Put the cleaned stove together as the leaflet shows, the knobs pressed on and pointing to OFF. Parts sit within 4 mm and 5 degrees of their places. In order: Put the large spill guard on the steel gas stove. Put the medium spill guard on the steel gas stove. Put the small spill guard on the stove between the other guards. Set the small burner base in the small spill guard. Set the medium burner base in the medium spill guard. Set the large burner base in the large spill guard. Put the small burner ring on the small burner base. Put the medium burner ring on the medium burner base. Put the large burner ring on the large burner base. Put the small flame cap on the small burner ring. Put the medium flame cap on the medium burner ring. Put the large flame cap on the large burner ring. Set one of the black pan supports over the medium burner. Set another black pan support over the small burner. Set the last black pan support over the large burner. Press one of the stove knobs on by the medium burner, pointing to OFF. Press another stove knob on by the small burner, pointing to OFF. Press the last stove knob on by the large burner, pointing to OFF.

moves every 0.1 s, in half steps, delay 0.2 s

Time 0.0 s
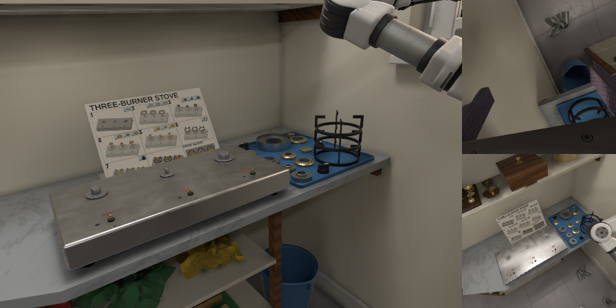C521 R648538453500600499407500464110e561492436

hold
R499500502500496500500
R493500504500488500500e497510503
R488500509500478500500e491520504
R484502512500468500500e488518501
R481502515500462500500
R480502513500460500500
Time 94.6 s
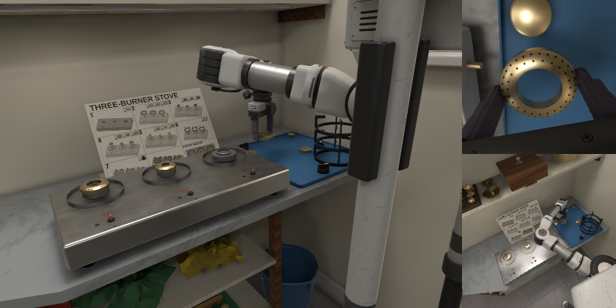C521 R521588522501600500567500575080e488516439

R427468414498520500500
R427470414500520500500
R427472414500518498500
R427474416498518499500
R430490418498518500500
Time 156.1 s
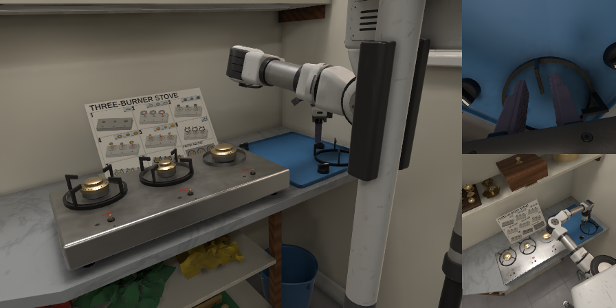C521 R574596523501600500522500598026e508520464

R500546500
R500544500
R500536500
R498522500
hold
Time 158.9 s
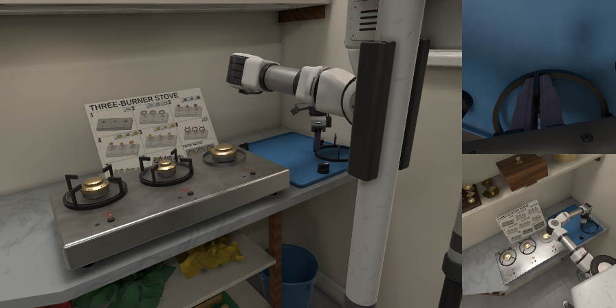C521 R572603523501600499522501598005e506522463

R400456466
R399458464
R397458464498500500500
R397460464
R396458467
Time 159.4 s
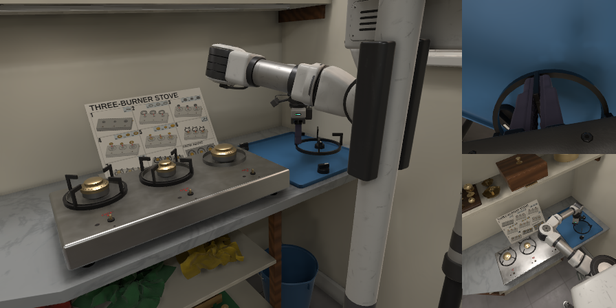C521 R550592515502600499522500598005e492515445

R397458464
R397458464e467490421
R397458464500500500500
R398460466
R398460466
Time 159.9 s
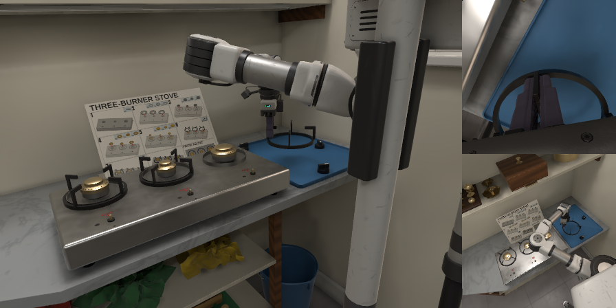C521 R527583508501600499522500597005e485511429

R398458466
R397458464500500498500
R395462465
R395468465
R395484465500500500500
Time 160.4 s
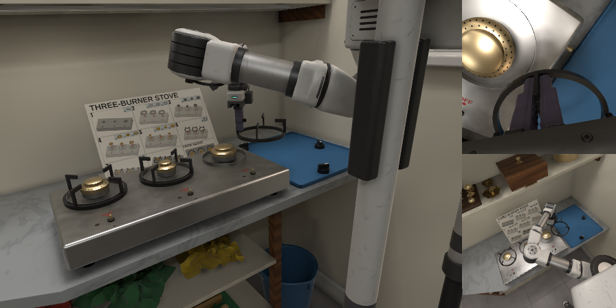C521 R499573498502600500523500597005e480508409

R400504466
R422542473
R451570483
R478574493
R493554497
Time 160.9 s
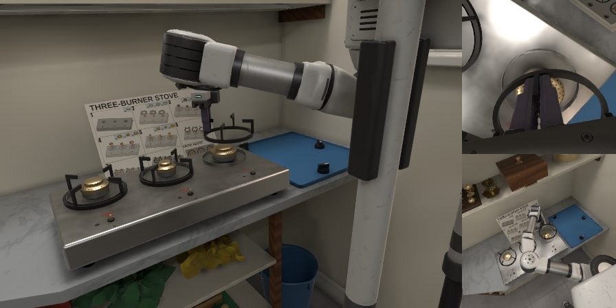C521 R475575491501600500523500597005e478512401

R502528500
hold
hold
hold
hold
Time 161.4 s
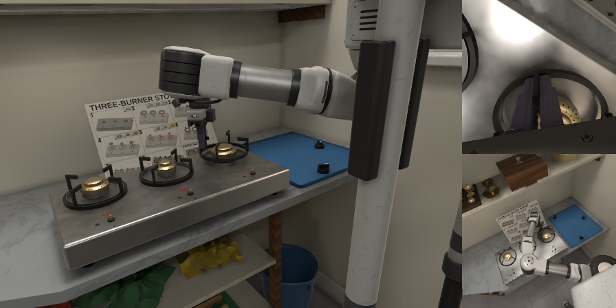C521 R474585490501600500523500597005e477516401

R500498500
R500502500500502498500
R500508500
R500510500
R500510500
R502510500
R502510500
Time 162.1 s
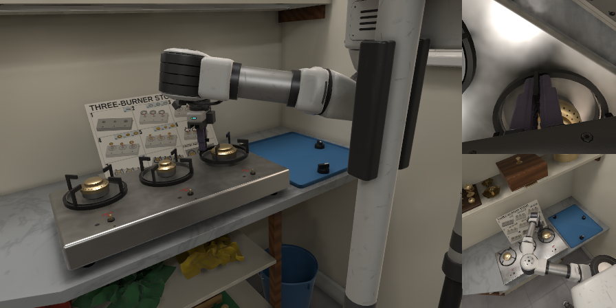C521 R474587490501600500524500597005e477517401

R502510500
R500510500500500500515
hold
hold
hold
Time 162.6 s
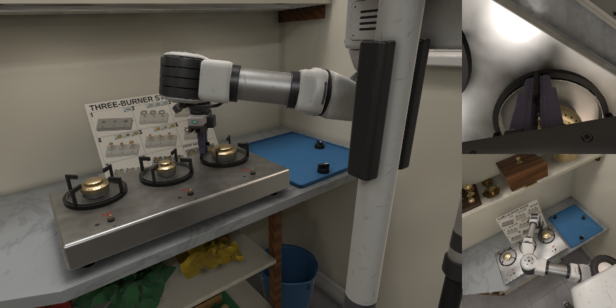C521 R474589490501600500524500597005e477518401

hold
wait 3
R500476500
R500450500e503482495
R504418507500498500500
R511406520500494500500
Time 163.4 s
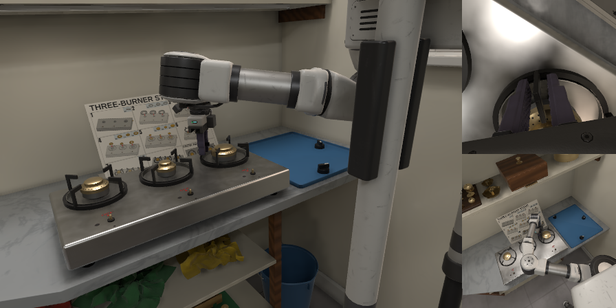C521 R474588490501600500524500597020e477518401

R527416553500488500500
R541444581498480500507
R552476601498476500500
R555498606500472500500
R556512608502472500500
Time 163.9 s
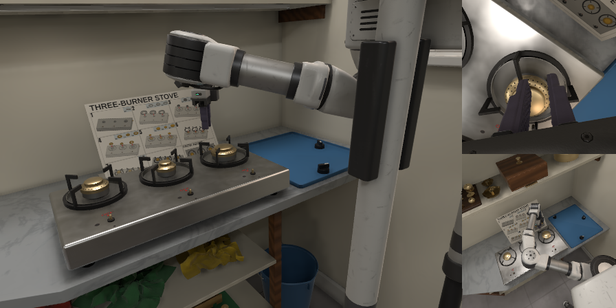C521 R480569502501600499514501599022e481508415

R555520606500472500500
R553528607500474502500
R553534605500474502500
R552542601502474501500
R552548599502476500500
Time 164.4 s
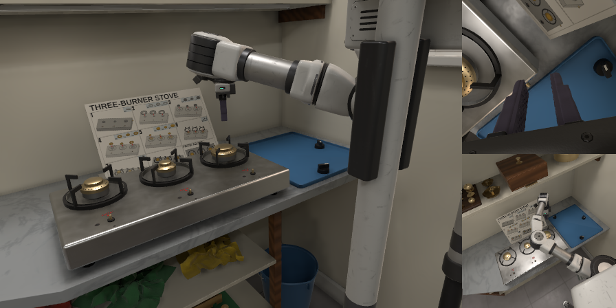C521 R493573529501600499490501600027e491512442

R546562594502478500500
R543574587500478500500
R534588568500482502500
R526594549500488502500
R513584528502494501500
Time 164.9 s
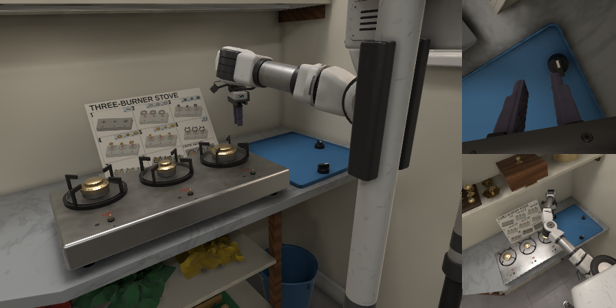C521 R505587552502600498470502595027e507523464

R505564513
R499534502
hold
hold
hold
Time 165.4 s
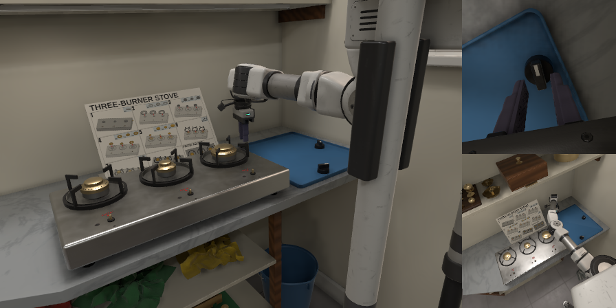C521 R508603557501600499466501594027e511531468

R498512500500496500500
R498524500500494500500
R500532500
R500528502500498500500
R500518500
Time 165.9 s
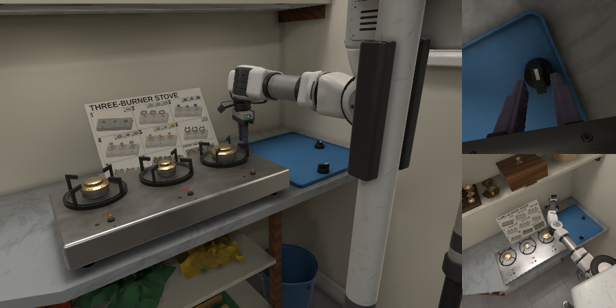C521 R508606557501600499464501593027e511533468

hold
hold
R500500500500500500473
hold
hold
hold
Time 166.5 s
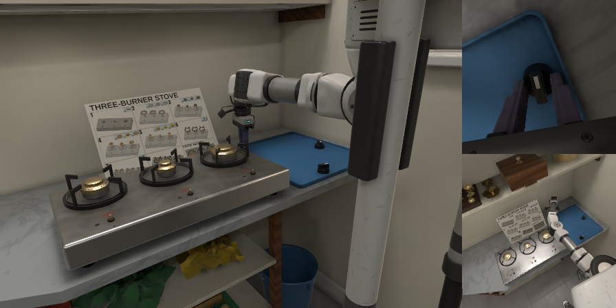C521 R508609557501600499463501593027e512534468

hold
hold
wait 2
R500498500
R500488500
R500478500
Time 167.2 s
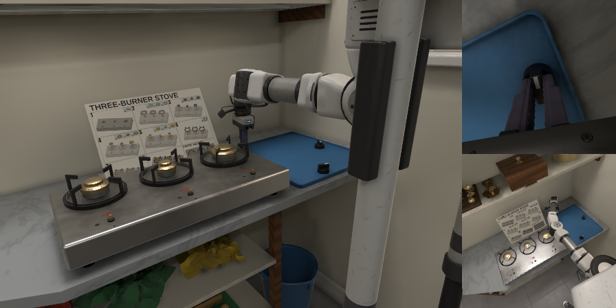C521 R508609557501600499463501593011e512534468

R500474500
R500478500
R500486500
hold
hold
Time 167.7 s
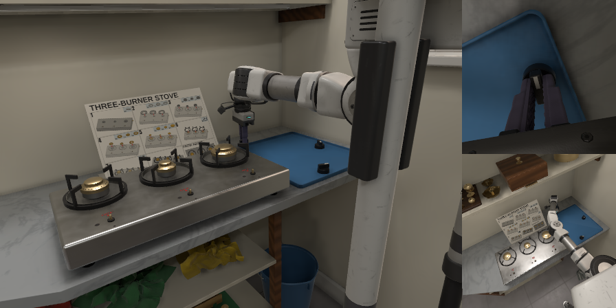C521 R508604557501600499464501593011e511532468

hold
R500478498
R497452495500502500500
R489422480500506500500
R481408463500510500500
R470408443500514500500
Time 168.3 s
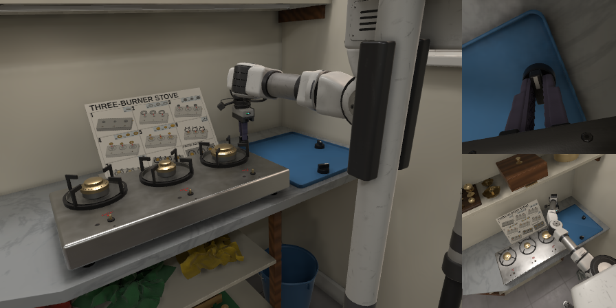C521 R507598556501600499464501593011e509527466

R462418427500518498500
R455436412498522499500
R451448405498524499500
R450462399498526500500
R447470397500526500500
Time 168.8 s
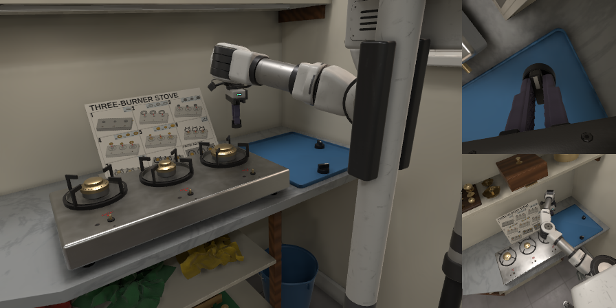C521 R499578539501600500478501598011e494514447

R447478395500526498500e451486396
R447482395498528499500e460490396
R447488393498528499500e466494397
R447492393498528499500e472498396
R447496393500526498500
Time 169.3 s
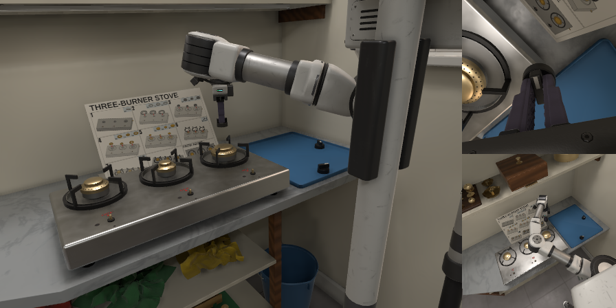C521 R486571514501600500501500600011e482509421

R447498393500526500500
R445500394500528500500
R445498396498528500500
R447498395498528499500
R447498395498526499500
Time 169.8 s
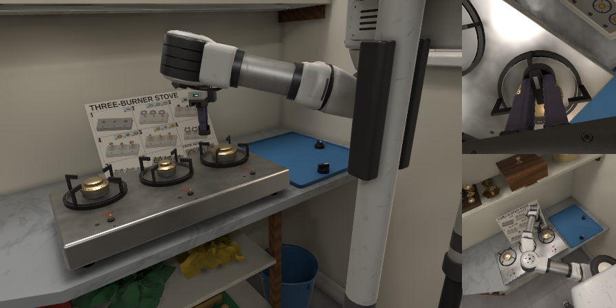C521 R473570488501600500525499597011e479510395

R447498393500526500500
R447500395500526500500
R447500395500528500500
R447498395498528500500
R447498393498526500500
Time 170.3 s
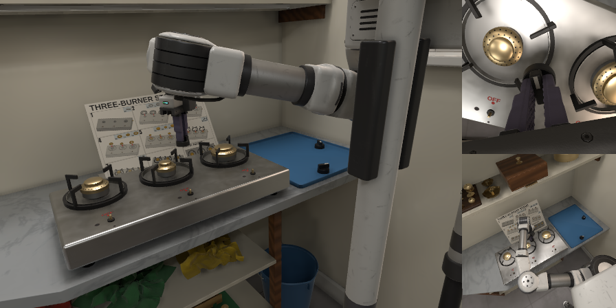C521 R459570461501600500547499588011e482511372

R447498393500526500500
R445498396500526498500
R445498396500528500500
R447500395498528500500
R447504395500528500500
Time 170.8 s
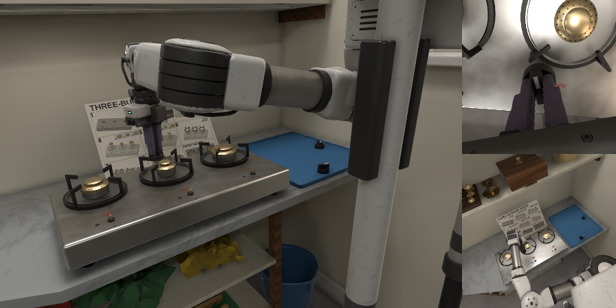C521 R446569435501600500566499575011e488513354

R447512397500526500500
R448526399500526500500
R455546412498522500500e517534467
R463562429498518500500e513540475
R477564456500512500500e507538484
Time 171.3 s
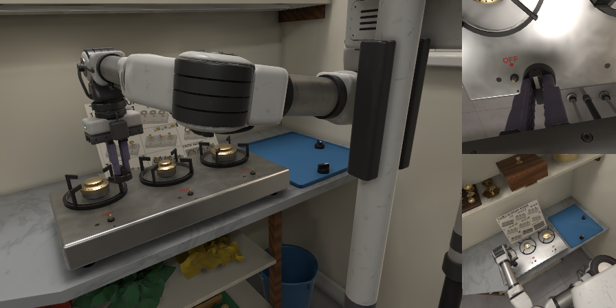C521 R433573410501600501582499558011e494519344

R489552480e501530494
R497530497
hold
hold
hold
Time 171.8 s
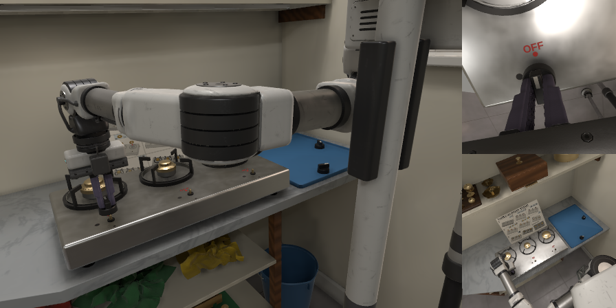C521 R428585402501600501585499552011e495525342

hold
R502502500500498500500
R503504497
R503508497500498500500
R502510500
R500512500
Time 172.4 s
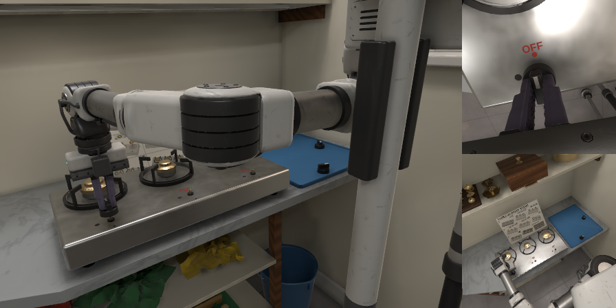C521 R429585402501600501585499553011e495525341

R500512500
R500512500
R500512500
R500512500
R500512500
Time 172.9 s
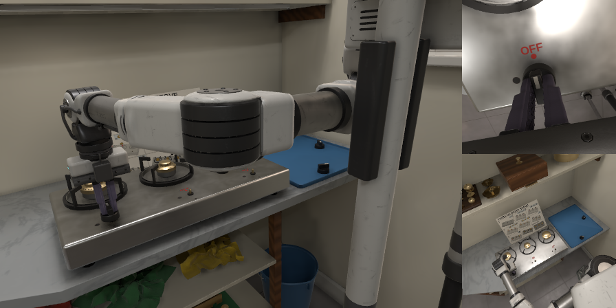C521 R429588402501600501585499553011e495527341

R500514500
R500520500
R500524500
R500528500
R500502500
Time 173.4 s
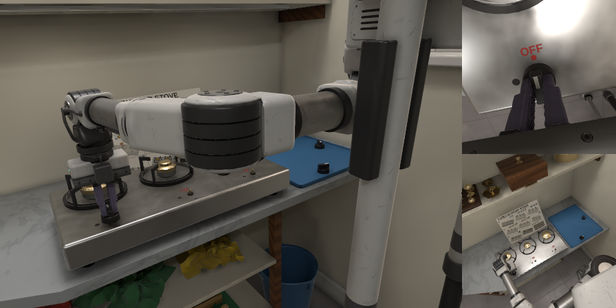C521 R429589402500600501585499553011e495527341

hold
hold
hold
hold
hold
hold
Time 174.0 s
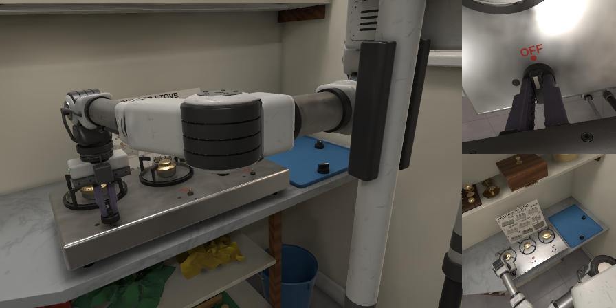C521 R429589402501600501585499553011e495527341

hold
hold
hold
hold
R500498500
R500494500
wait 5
R500500500500500500500
hold
hold
hold
R500500500500500500513
hold
hold
hold
hold
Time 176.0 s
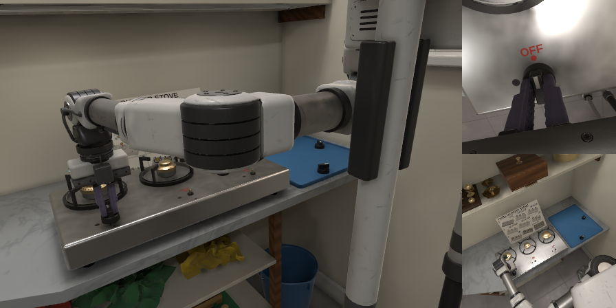C521 R429589402501600501585499553024e495527341

hold
R502474500
R509446504
R534434523498502500500
R563444543498504500503
R586468560500506500500
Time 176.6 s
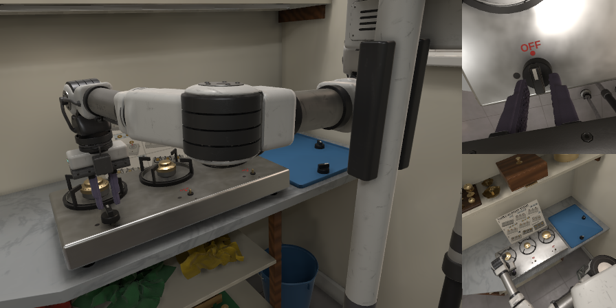C521 R432581403501600501585499553024e496523340

R595490566500508500500
R600506569500508498500
R600510569500508498500
R600512569501508498500
R600512569502508500500
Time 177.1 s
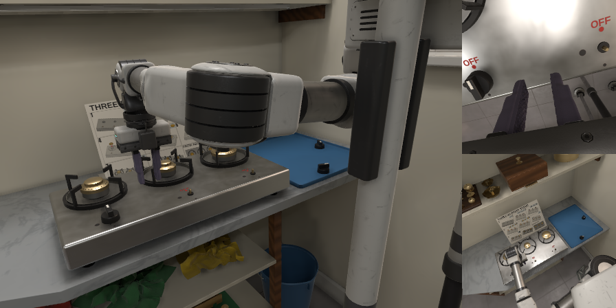C521 R455577419500600500588500548027e497519340

R599512572500506500500
R599514573500506500500e472504537
R597514574500508498500
R595512574501508498500
R594510577502508500500
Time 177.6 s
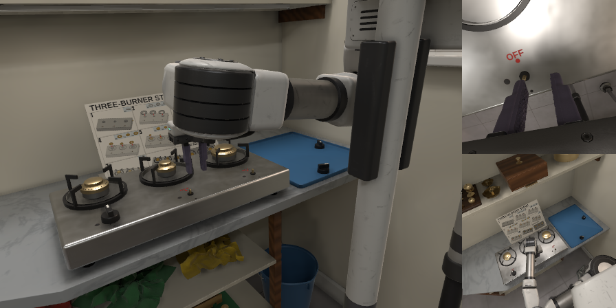C521 R477580435500600500590500543027e493518345

R594512579502508500500
R592512579500508500500
R590512580500508498500
R589512582500508498500
R587512582502506500500
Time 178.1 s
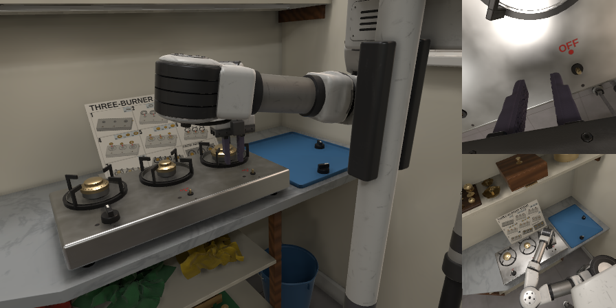C521 R503583456500600499593500536027e481517369

R585512585502506500500e479508624
R585512585502508500500e490510632
R584512587500508500500e496510634
R584512587500508500500
R582512590500508500500
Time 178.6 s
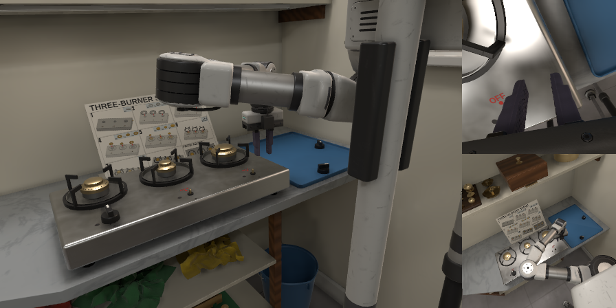C521 R524586477501600499595500530027e477518401

R580512590502508500500
R579510593502508500500
R579512593502506500500
R577512593502508500500
R576512595502508500500
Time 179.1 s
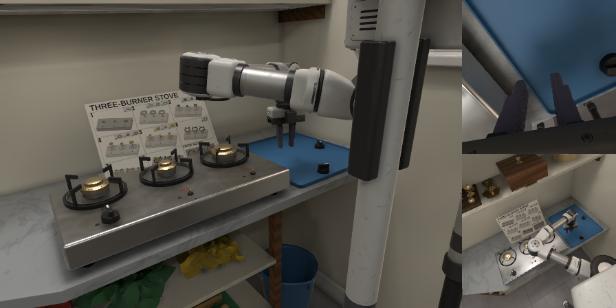C521 R542589497501600499597500524027e482520427

R574510596500508500500
R574510598500506500500
R572512598502508500500
R570512599502508500500
R570512599502508500500
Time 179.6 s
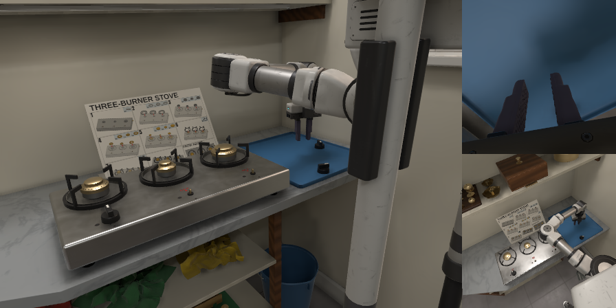C521 R563593523500600498598500517027e501523459

R570512599502506500500
R568516597502508500500
R562520588
R544530564502504500500
R523536536502502500500
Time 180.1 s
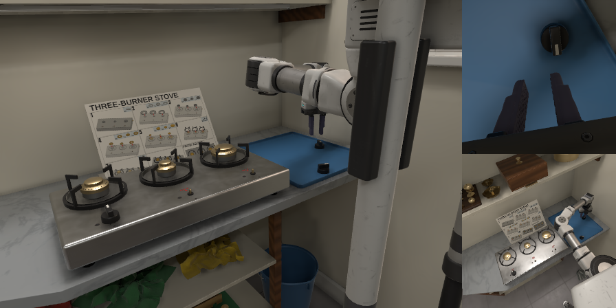C521 R580597547500600498599500511027e525528477

R506526515
hold
hold
hold
hold
R498502500500506500500
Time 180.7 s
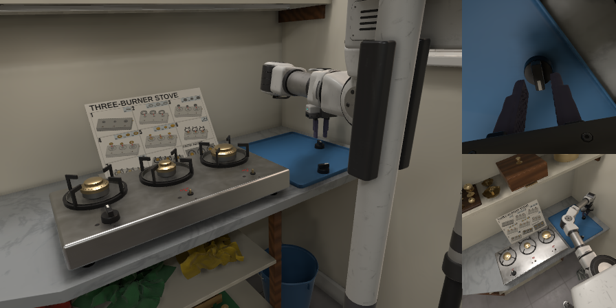C521 R584602551501600499599499510027e531531480

R498506500500510500500
R498516500500512500500
R500526498500510500500
R500532498
R500530500
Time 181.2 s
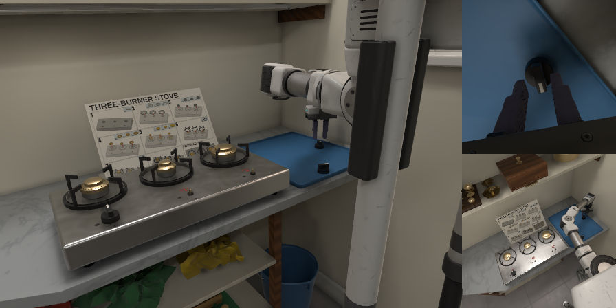C521 R583604551501600499600499503027e531533480

R500518500
hold
R500500500
R500500500500500500473
hold
hold
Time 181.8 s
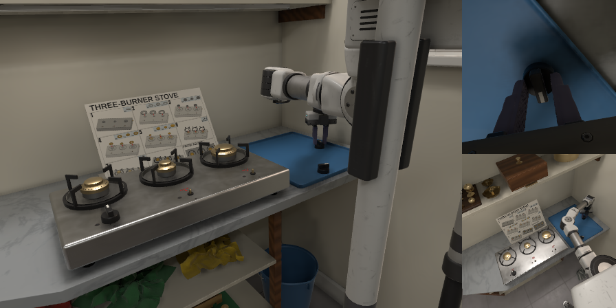C521 R583608551501600499600499503027e531535480

hold
hold
hold
R500498500
R500490500
R500480500
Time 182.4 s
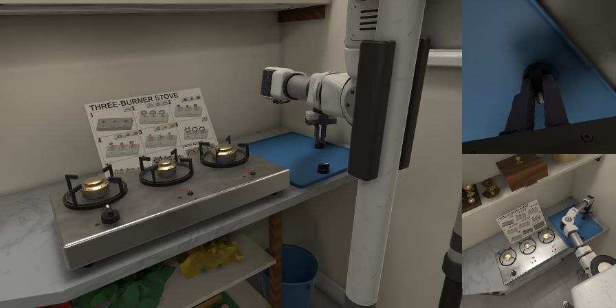C521 R583608551501600499600499502011e531535480

R500474500
R500476500
R500486500
hold
hold
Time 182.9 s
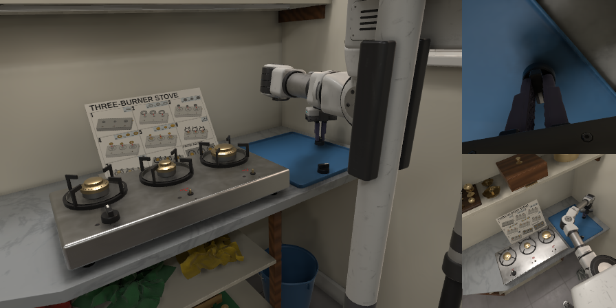C521 R583604551501600499600499503011e531532479

R495478495500502500500
R489456486500508500500
R473442465500520500500
R460450442500532500500e429476461
R448464428500538500500
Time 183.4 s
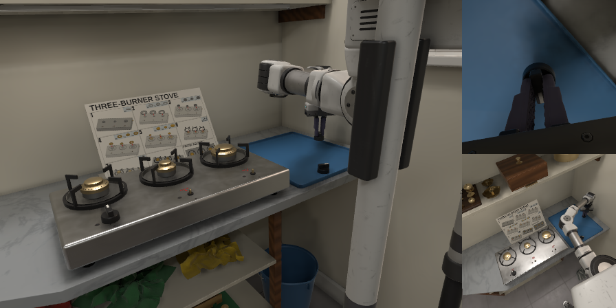C521 R581597548501600499600499496011e526528477

R445478422498540499500
R445486422498542499500
R445488422498542500500
R445490422498542500500
R445492422498542500500
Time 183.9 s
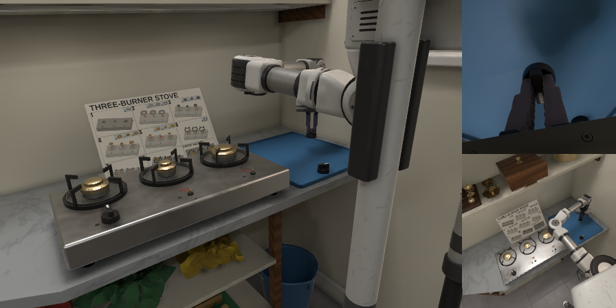C521 R568590530501600500593499463011e506524464

R445492424498542499500
R444490425500542500500
R444490425500542500500
R444490425498542500500
R442490427498542500500
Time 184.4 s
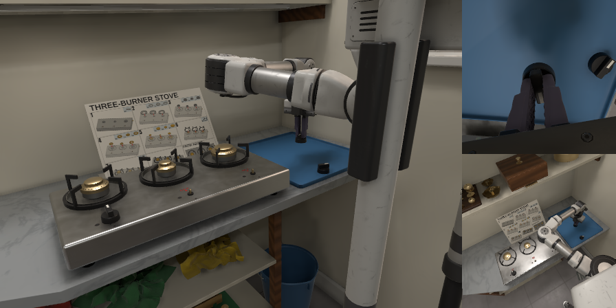C521 R554588511501600500574500432011e491522446

R442490427498542500500e458504417
R440490428498540500500
R440492428498540500500
R439490430498542500500
R439490432498542500500
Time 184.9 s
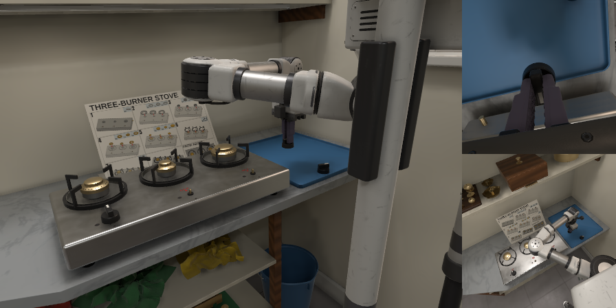C521 R539585493501600500545499411011e481522424

R437490432498542499500
R437490432500540498500
R437490432500540500500
R435490433500542500500
R436490435498542500500
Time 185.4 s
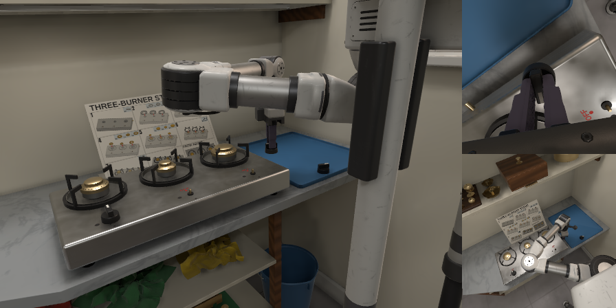C521 R524582476501600500511500401011e476523399

R434490435498542500500
R434490435498542500500
R432490438500542500500
R430490438500540500500e522518417
R430490438498540500500
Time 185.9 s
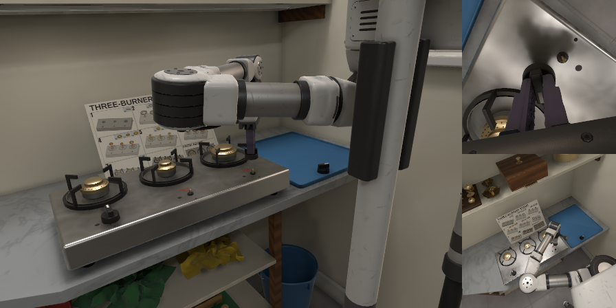C521 R508580460502600500474500403011e479524374

R430490438498542500500
R429490441499542502500
R429490441500542502500
R429490441500542500500
R430490438500542500500
